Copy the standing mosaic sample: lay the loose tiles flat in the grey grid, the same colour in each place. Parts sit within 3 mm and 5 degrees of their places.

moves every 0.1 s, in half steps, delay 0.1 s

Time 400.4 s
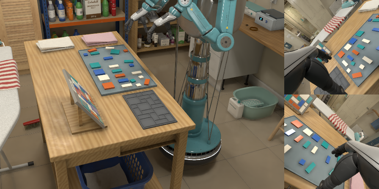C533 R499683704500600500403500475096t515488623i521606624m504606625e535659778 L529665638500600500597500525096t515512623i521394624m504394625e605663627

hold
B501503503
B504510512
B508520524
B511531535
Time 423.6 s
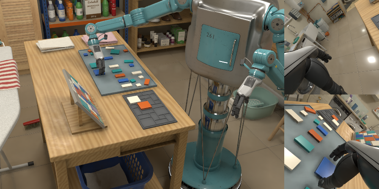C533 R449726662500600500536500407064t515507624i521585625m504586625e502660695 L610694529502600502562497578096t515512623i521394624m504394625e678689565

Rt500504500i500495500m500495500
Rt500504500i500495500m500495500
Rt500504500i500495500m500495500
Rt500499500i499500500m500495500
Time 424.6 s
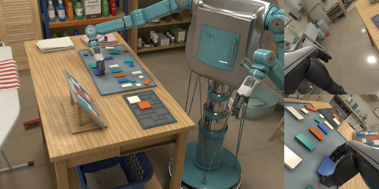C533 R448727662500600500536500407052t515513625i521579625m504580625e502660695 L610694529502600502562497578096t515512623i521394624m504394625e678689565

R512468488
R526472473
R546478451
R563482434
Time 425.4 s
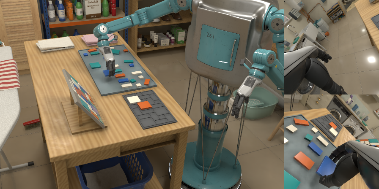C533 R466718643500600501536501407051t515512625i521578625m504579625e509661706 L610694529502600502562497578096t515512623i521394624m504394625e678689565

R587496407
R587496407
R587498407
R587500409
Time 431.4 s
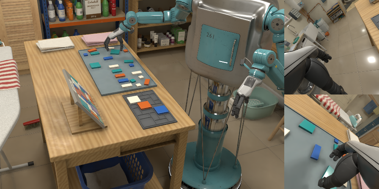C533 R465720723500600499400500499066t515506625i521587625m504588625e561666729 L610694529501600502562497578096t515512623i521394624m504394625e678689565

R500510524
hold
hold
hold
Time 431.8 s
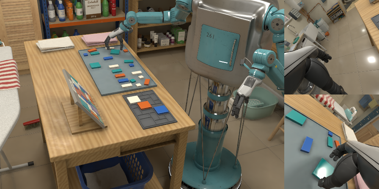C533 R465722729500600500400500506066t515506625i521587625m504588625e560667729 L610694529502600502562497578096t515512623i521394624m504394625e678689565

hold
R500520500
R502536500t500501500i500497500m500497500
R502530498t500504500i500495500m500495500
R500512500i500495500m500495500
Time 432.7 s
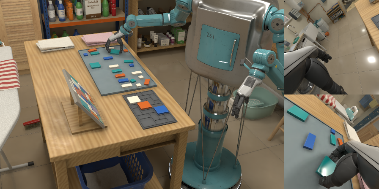C533 R465727729500600500400500505056t515510625i521580625m504581625e560669728 L610694529501600502562497578096t515512623i521394624m504394625e678689565

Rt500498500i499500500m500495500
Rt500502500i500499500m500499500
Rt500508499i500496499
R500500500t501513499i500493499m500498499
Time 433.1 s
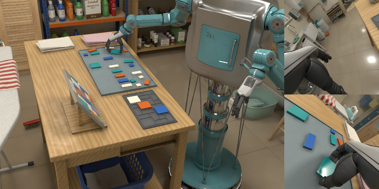C533 R465727729500600500400500506054t515509625i521578625m504578626e560668728 L610694529502600502562497578096t515512623i521394624m504394625e678689565

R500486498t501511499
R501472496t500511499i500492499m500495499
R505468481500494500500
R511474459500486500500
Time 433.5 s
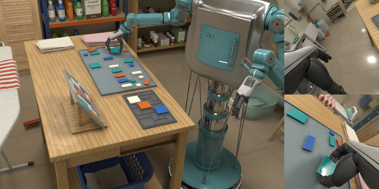C533 R465723728500600500400500505052t515511624i521578625m504578625e561668728 L609694529502600502562497578096t515512623i521394624m504394625e678689565

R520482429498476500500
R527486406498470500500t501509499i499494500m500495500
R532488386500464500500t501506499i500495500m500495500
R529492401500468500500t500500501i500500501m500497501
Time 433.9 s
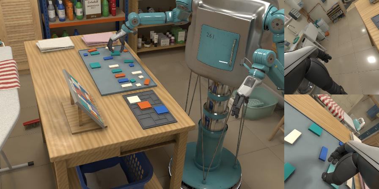C533 R470719712500600500401500487032t516523623i521569624m504572625e564667729 L610694529502600502562497578096t515512623i521394624m504394625e678689565

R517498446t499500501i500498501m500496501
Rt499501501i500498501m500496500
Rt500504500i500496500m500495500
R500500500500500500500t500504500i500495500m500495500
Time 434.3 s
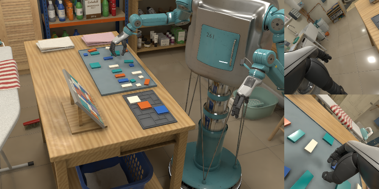C533 R473719702500600500403500476027t515525624i521566626m504567625e565667729 L610694529502600502562497578096t515512623i521394624m504394625e678689565

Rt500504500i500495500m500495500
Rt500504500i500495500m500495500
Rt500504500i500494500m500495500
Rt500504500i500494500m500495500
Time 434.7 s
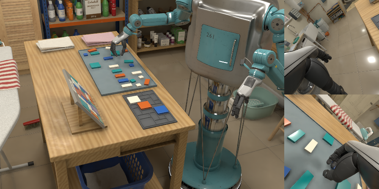C533 R473719702500600500403500476016t515530624i521560626m504561625e565667729 L610694529502600502562497578096t515512623i521394624m504394625e678689565

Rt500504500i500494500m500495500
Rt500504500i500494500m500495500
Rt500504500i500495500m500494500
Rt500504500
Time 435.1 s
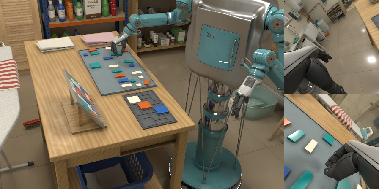C533 R473719702500600500403500476004t516534624i521553626m504554626e565667729 L610694529502600502562497578096t515512623i521394624m504394625e678689565

R500498500t500498500i500509500m500507500
R500494500t499491500i500515500m500513500
R499490504t499485500i500519500m500517500
R498486509500502500500t500483500i500519499m500517500
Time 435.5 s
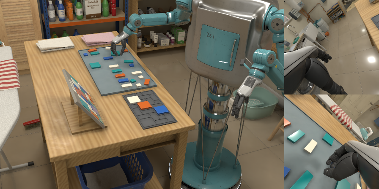C533 R473718702500600500403500476021t515528624i521565626m504564626e565667729 L610694529502600502562497578096t515512623i521394624m504394625e678689565

R496486513t500482500i500518499m500519500
R493486518500502500500t500483500i500517500m500518500
R492490524500504500500i500511500
R492492524500504500500
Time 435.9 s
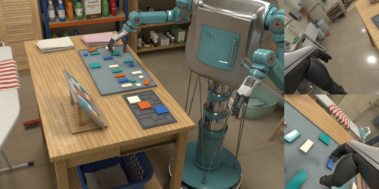C533 R472715705500600500402500478060t515509625i521585626m504584626e565665730 L610694529501600502562497578096t515512623i521394624m504394625e678689565

R493496526500504500500
R493498526500504500500
R492500524500504500500
R492500524500504500500
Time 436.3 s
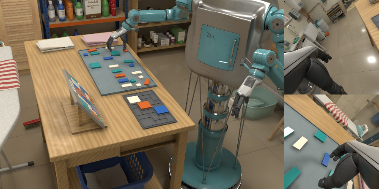C533 R470714710500600500402500481067t515506624i521588625m504587626e564664731 L610694529501600502562497578096t515512623i521394624m504394625e678689565

R493502526500504500500
R493504526500504500500
R490506524500504500500
R492506524500504500500
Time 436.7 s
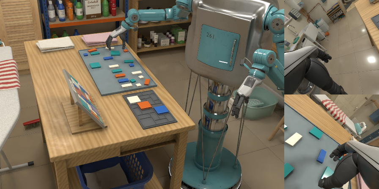C533 R468715716500600500401500484067t515506624i521588625m504588626e563663731 L610694529501600502562497578096t515512623i521394624m504394625e678689565

R492508524500504500500
R492510524500504500500
R492512522
R493514520502504500500
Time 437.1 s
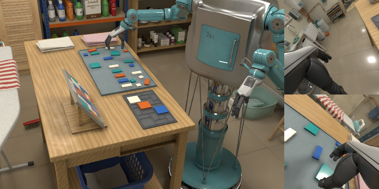C533 R467717721500600500401500486067t515506624i521588625m504588626e562663732 L610694529501600502562497578096t515512623i521394624m504394625e678689565

R495516517
R496518513500502500500
R498516509
R497512505
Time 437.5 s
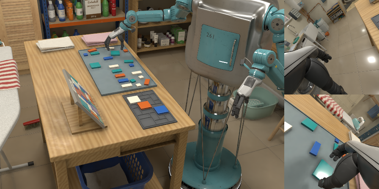C533 R465720724500600500401500488067t515506624i521588625m504588626e560664731 L610694529502600502562497578096t515512623i521394624m504394625e678689565

R498508502
hold
hold
hold
R500520500
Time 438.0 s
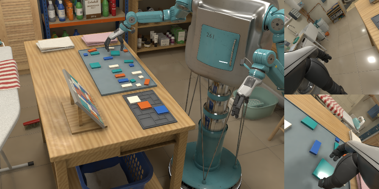C533 R465722724500600500401500488067t515506624i521588625m504588626e560664731 L610694529502600502562497578096t515512623i521394624m504394625e678689565

R502536500500502502500t500504500i500497500m500497500
R502530500t500506500i500495500m500495500
R500514500500500500500i500495500m500495500
Rt500505500i500495500m500495500
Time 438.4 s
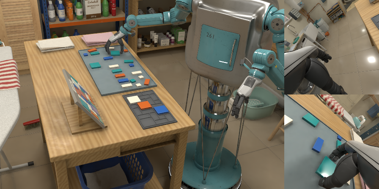C533 R465727724500600500401500489059t515510624i521584625m504584626e560667729 L610694529502600502562497578096t515512623i521394624m504394625e678689565

Rt500504500i500495500m500495500
Rt500504500i500495500m500495500
Rt500499500i500499500m500499500
Rt500504500i500498500
Rt501509499i500496499m500498499
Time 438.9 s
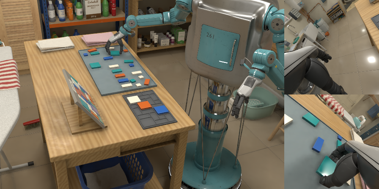C533 R465727724500600500401500489052t515513624i521580625m504581625e560667729 L610694529501600502562497578096t515512623i521394624m504394625e678689565

Rt501512499i500494499m500497499
R500498500
R500486500i500492500m500495500
R499472496t500511499
R498468480500494500500
R498474456500488500500
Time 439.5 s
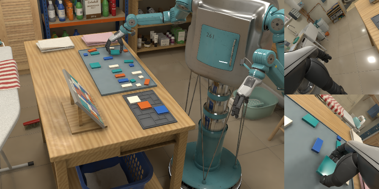C533 R465723724500600500401500488051t515513624i521579626m504580626e560665730 L610694529502600502562497578096t515512623i521394624m504394625e678689565

R497482425500480500500
R496486401500474500500
R497486383500468500500
R501490372500466500500
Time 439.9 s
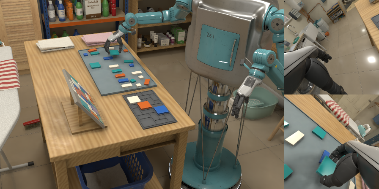C533 R465720710500600500403500475051t515513624i521579626m504580626e558665730 L610694529502600502562497578096t515512623i521394624m504394625e678689565

R504492367498464500500
R506492367498464500500
R510492368500462500500
R514494367500462500500
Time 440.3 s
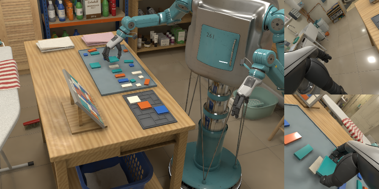C533 R466718682500600500413500452051t515513624i521579626m504580626e550667728 L610694529502600502562497578096t515512623i521394624m504394625e678689565

R519496368498462498500
R521496368498462498500
R523496370498462500500
R527498371500462500500
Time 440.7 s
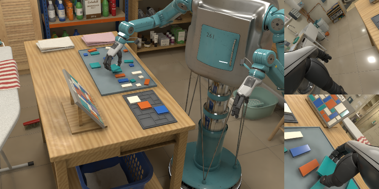C533 R469717654500600500429500429051t515513624i521579626m504580626e537669722 L610694529502600502562497578096t515512623i521394624m504394625e678689565

R533498372500462500500
R535498372498462498500
R540500373498462498500
R542502374498462500500e456528415
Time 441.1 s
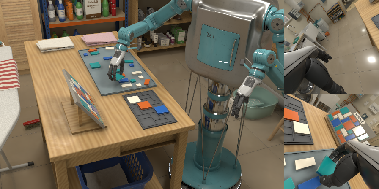C533 R477717624500600501455501411051t515513624i521579626m504580626e519671707 L610694529502600502562497578096t515512623i521394624m504394625e678689565

R546502376498460500500e468534404
R552502375498460498500
R555502376498462498500
R557504380498462500500
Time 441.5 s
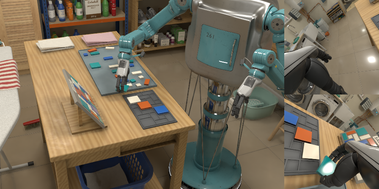C533 R486718601500600501478501402051t515513624i521579626m504580626e514676691 L610693529502600502562497578096t515512623i521394624m504394625e678689565

R562504383498462500500
R566506384500462500500
R569508386500462500500
R569508390498464498500
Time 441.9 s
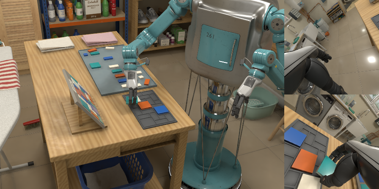C533 R499719576500600501506501400051t515513624i521579626m504580626e513680668 L610694529502600502562497578096t515512623i521394624m504394625e678689565

R564510403498468498500
R556512419498472500500
R542514441498480500500
R529514460498486500500
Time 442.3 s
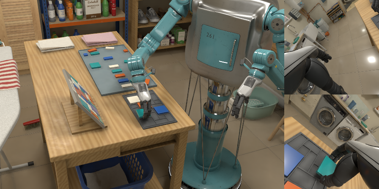C533 R512721555500600500530500405051t515513624i521579626m504580626e516679646 L610694529502600502562497578096t515512623i521394624m504394625e678689565

R514508479t502511499i499493499
R507504495500498500500
R500500500
hold
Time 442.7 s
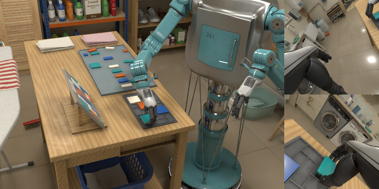C533 R516723549500600500536500407051t516513624i521579626m504580626e518678641 L610694529502600502562497578096t515512623i521394624m504394625e678689565

hold
R500504502498498502500
R501510504497496507500t499511499
R500514502
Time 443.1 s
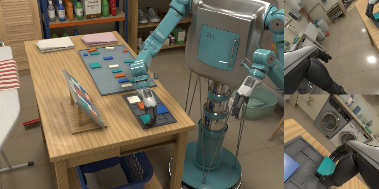C533 R516724550499600499537500407051t516513624i521579625m504579626e518678641 L610694529502600502562497578096t515512623i521394624m504394625e678689565

R500514500t500509499i500495499m501497499
R500512500t501503500i500498500m500499500
R500508500t501499500i500501500m500501500
Rt501499500i500501500
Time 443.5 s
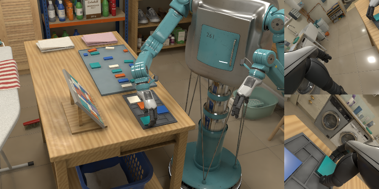C533 R516727550497600499538500407053t516512624i521580625m504580626e519679641 L610694529502600502562497578096t515512623i521394624m504394625e678689565

Rt500498500i500502500m500502500
Rt500498500i500502500m500503500
R500498500t500496500i500504500m500504500
R500486500t500498500
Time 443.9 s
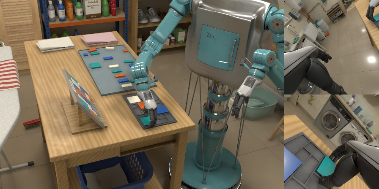C533 R516727550497600499538500407058t516510625i521582625m504583626e519679641 L610694529502600502562497578096t515512623i521394624m504394625e678689565

R500472500
R500460502t499500500
R500456502
R500470500
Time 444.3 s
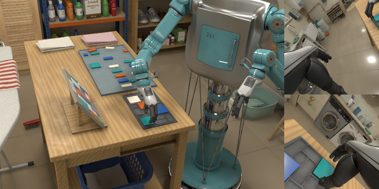C533 R516720550497600499538500407062t516508624i521585625m504585626e518678642 L610694529501600502562497578096t515512623i521394624m504394625e678689565

R500488498
Rt500501500
R500500500
hold
Rt500499500i500501500m500499499
Rt500495501i499506501m500488496
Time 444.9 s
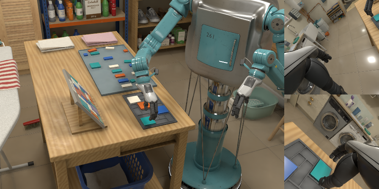C533 R516718550497600499538500407061t515509624i521585625m504585626e517677641 L610694529502600502562497578096t515512623i521394624m504394625e678689565

Rt500488500i497514500m501469481
Rt500483499i495517499m502464463
Rt500485498i496513498m502474460
Rm501490474
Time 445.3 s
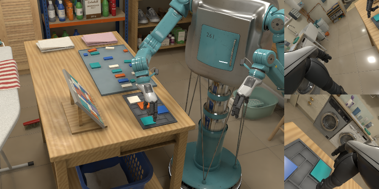C533 R516718550497600499538500407069t515491624i516604624m506546589e517677642 L610694529502600502562497578096t515512623i521394624m504394625e678689565

hold
Rm500499494
Rm500500495
R496494503500500498500t500505501i499494501
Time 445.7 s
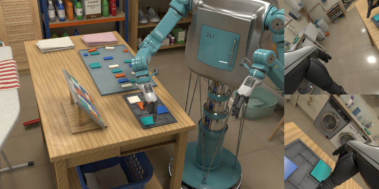C533 R516718550497600499538500407070t515488623i516604624m506543577e517677642 L610694529502600502562497578096t515512623i521394624m504394625e678689565

R491486508501500494500t500510501i499488501
R481482518504500489500t500513501i500489500
R467484530507500484500t500511499i500493498
R457488540507500484500t500510493i500492490
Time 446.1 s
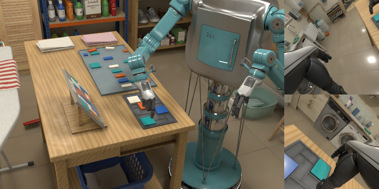C533 R512715554504600501538500407050t515502624i515590625m506544574e514676643 L610694529501600502562497578096t515512623i521394624m504394625e678689565

R452490549507500484500t500512485i501489482
R451494556507502484500t500510484i501490484
R454496559506502487500t501509489i501491492
R458500561504500489500t500505495i500497498
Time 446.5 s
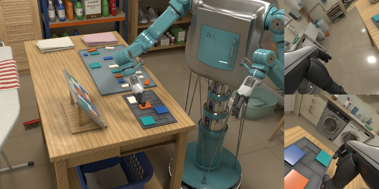C533 R503713565515599506537500407029t516516608i516576608m506544574e509674649 L610694529501600502562497578096t515512623i521394624m504394625e678689565

R461502562504500491500t500503498i500495500
R463502564504500491500t500504500i500499500
R467504565504500491500t500502500i500498500m500500499
R469506567503500493500i500499500m501500500
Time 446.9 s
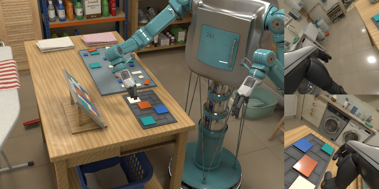C533 R496713577521598508537500407023t516520607i517572608m506544574e507673656 L610694529501600502562497578096t515512623i521394624m504394625e678689565

R472508568503500495500t500499500
R476510569503500495500t500501499i500497499m500500499
R480510571503500495500t501501500i500499500m499500500
R484512570501500496500t500503500i500498500
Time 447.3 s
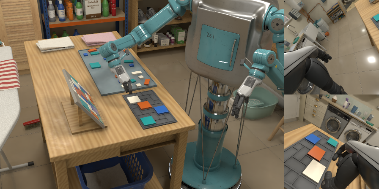C533 R491715591525596509537500407021t516521606i517570607m506544574e505672666 L610694529501600502562497578096t515512623i521394624m504394625e678689565

R487514572501500496500t501502500i500501500m500500501
R491514571i500501500
R493516570502500498500
R497520572502500498500
